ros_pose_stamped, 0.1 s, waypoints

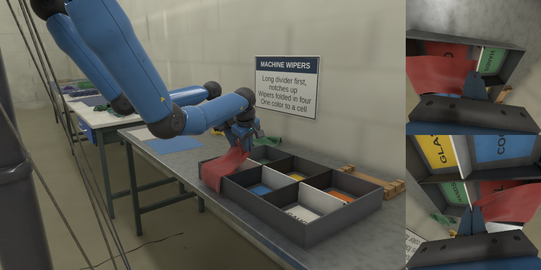R 632 -37 145, 32 31 -89, -94 1 -33, 6. L 631 43 143, 33 -16 -93, 94 0 33, 3. Base. Camera -44 -847 512, 49 82 -29, 85 -53 -5
right_pose: {position: {x: 0.6321, y: -0.0369, z: 0.1445}, orientation: {x: -0.704, y: 0.672, z: -0.008, w: 0.229}}
right_gripper: {position: 0.0060}
left_pose: {position: {x: 0.6313, y: 0.0426, z: 0.1434}, orientation: {x: 0.706, y: 0.684, z: 0.061, w: 0.175}}
left_gripper: {position: 0.0028}
base: {forward: 0.0000, left: 0.0000, turn_left: 0.000}

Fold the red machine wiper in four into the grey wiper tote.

right_pose: {position: {x: 0.6455, y: -0.0373, z: 0.1195}, orientation: {x: -0.704, y: 0.676, z: 0.004, w: 0.217}}
right_gripper: {position: 0.0004}
left_pose: {position: {x: 0.6441, y: 0.0425, z: 0.1195}, orientation: {x: 0.707, y: 0.687, z: 0.049, w: 0.160}}
left_gripper: {position: 0.0004}
base: {forward: 0.0002, left: -0.0004, turn_left: 0.000}
